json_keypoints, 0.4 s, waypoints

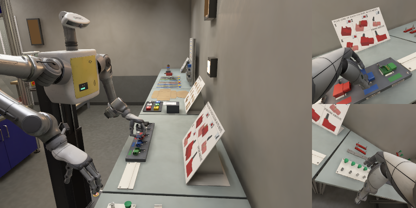R 443 -504 1021, 0 0 -100, 100 0 0, 104, tips 9 -10 133, 25 112 135, 6 113 135, -11 113 131. L 402 46 924, 19 -33 -93, -97 -19 -13, 11, tips 17 -32 123, 18 -71 124, 7 -48 68, -11 -46 60. Base. Camera 878 -979 1475, -31 90 -30, 95 32 -3
{"right": {"points": [442.9, -503.5, 1141.0, 380.7, -503.5, 1021.2, 504.4, -503.5, 1020.9], "thumb": [8.8, -10.0, 133.1], "index": [24.9, 112.3, 134.9], "middle": [6.5, 112.7, 135.3], "ring": [-11.4, 113.1, 131.3]}, "left": {"points": [378.6, 84.9, 1034.6, 386.5, 42.7, 921.5, 416.7, 48.7, 925.6], "thumb": [16.6, -32.3, 122.8], "index": [18.0, -70.9, 123.8], "middle": [7.1, -48.3, 68.1], "ring": [-10.7, -46.4, 59.9]}, "base": [0.0, 0.0, 0.000]}

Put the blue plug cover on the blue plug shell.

{"right": {"points": [442.6, -503.5, 1140.9, 380.6, -503.6, 1021.0, 504.3, -503.6, 1020.9], "thumb": [8.8, -9.9, 133.1], "index": [24.9, 112.2, 134.9], "middle": [6.5, 112.7, 135.4], "ring": [-11.4, 113.0, 131.4]}, "left": {"points": [378.9, 87.0, 1034.3, 392.1, 45.9, 921.9, 411.6, 49.7, 924.5], "thumb": [16.7, -42.4, 119.4], "index": [19.7, -60.1, 119.6], "middle": [7.1, -47.8, 68.4], "ring": [-10.7, -46.3, 60.1]}, "base": [0.0, 0.1, 0.000]}
